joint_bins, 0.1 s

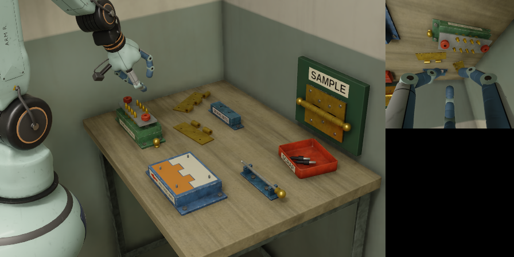R joints -27 -11 141 -20 14 -26, 338 164 195, 45 20 -87, 27 90 35, 39, tips 0 -28 147, 24 14 146, -24 14 147. Torso joints 269. Base. Camera -117 -1009 728, 40 78 -49, 87 -49 -6

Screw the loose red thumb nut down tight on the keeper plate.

done
